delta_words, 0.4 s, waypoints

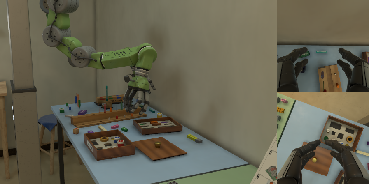R -21 377 1354, -23 94 -24, -71 0 70, 10, tips 18 -13 147, 18 13 147, -18 29 147, -18 -31 147. L 64 414 1997, 48 85 20, 38 0 -93, 84, tips 18 50 147, 18 -50 147, -18 -50 147, -18 50 147. Base. Camera 572, 0 21 98, 100 -1 0

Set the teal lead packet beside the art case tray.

R right 9 down 2 away 5 tipleft 1 open 1t500500500i500501501m500500500r500500500 L right 9 down 7 away 5 tipleft 1t500500500i500500500m500500500r500501500 B540507501
